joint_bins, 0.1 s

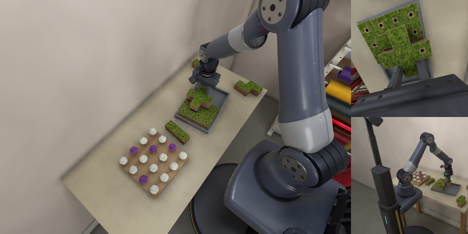R joints 23 48 90 0 42 59, 480 -177 89, 0 0 -100, 99 14 0, 38. Torso joints 540. Base. Camera 228 332 770, 33 -40 -86, -78 -63 -1

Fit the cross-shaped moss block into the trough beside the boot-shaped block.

128 129 129 128 127 128 65 128 128 128 128
